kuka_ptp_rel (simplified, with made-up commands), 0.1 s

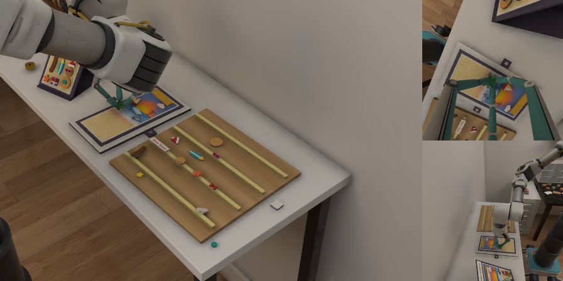R joints 52 -3 -91 79 53 -84 81, 447 190 39, -1 0 -100, 100 6 -1, 17, tips 0 -15 198, 14 8 198, -13 7 199. Torso joints 532. Base. Camera -70 -912 925, 45 62 -65, 81 -59 0

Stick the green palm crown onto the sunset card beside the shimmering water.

PTP_REL {A1 -0.22, A2 -0.06, A3 -0.02, A4 -0.29, A5 -0.23, A6 0.20, A7 0.33}
GRIP(2.5)
